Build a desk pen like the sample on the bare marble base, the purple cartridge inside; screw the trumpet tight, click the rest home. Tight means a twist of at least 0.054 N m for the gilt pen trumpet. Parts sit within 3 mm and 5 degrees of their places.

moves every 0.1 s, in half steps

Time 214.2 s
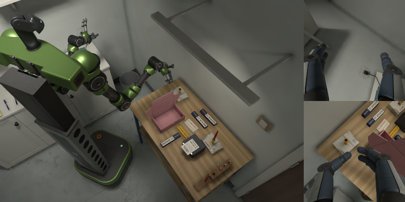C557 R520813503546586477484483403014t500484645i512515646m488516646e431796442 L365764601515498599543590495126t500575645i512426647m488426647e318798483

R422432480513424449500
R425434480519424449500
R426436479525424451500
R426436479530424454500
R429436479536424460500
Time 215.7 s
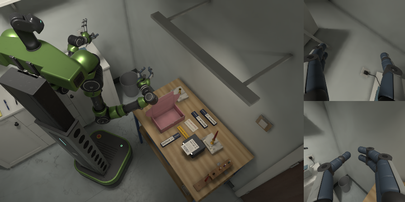C557 R476772495514494599599509486017t500482646i512517646m488517647e404800422 L365764601515498599543590495126t500575645i512426647m488426647e318798483

hold
hold
hold
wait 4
R500500497
R500502497
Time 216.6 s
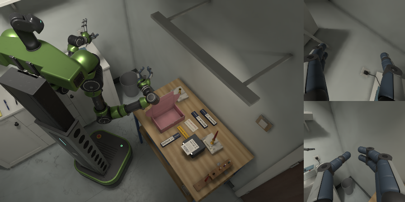C557 R475771494509491599599509491017t500482646i512517646m488517647e405800423 L365764601515498599543590495126t500575645i512426647m488426647e318798483

hold
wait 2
R499498499
B498498501
B496495501
B493492502
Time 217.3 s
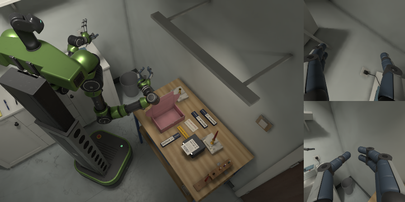C557 R475772494509491599599509492017t500482646i512517646m488517647e406800422 L365764600515498599543590495126t500575645i512426647m488426647e318798482

B491488503
B488485505
B485481505
B482479506
B480475507
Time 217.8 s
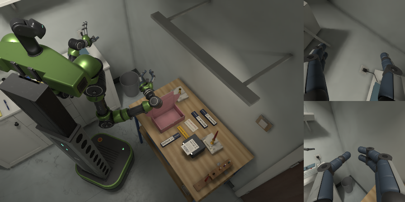C557 R479772487508491599599509493017t500482646i512517646m488517647e411800413 L367764592514498599543590496126t500575645i512426647m488426647e322798472

B477473508
B475469509
B473467509
B471464510
B468461511
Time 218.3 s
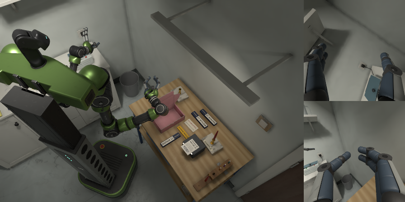C557 R487772471504491599600509496017t500482646i512517646m488517647e421800396 L372764572510498599543590497126t500575645i512426647m488426647e331798452

B466458512
B465456512
B463454513
B461452514
B459450514
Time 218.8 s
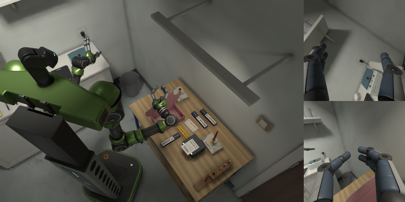C557 R498772453500491600600509501017t500482646i512517646m488517647e437800372 L379764548506498600543590499126t500575645i512426647m488426647e344798424

B458448514
B457446515
B456444516
B455443516
B454442516
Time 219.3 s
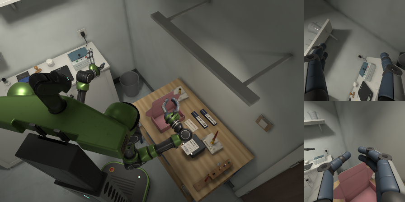C557 R514772429495491599599509506017t500482646i512517646m488517647e458800344 L389764518500498600543590502126t500575645i512426647m488426647e362798391

B453442516
B452441517
B452440517
B452439517
B452439517
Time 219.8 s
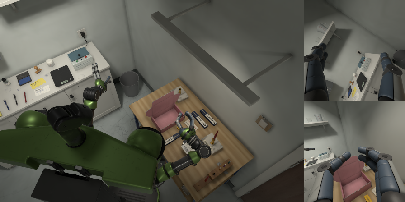C557 R533771403489491599599509512017t500482646i512517646m488517647e482800316 L403764484494498600543590504126t500575645i512426647m488426647e384798356

B452440517
B452440517
B452440517
B452440517
B453442516
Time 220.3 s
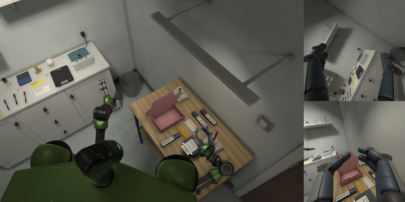C557 R556772376482491598598509519017t500482646i512517646m488517647e509800288 L421764448487498599542590507126t500575645i512426647m488426647e408798322

B454443516
B455444516
B456445516
B457446515
B458448514
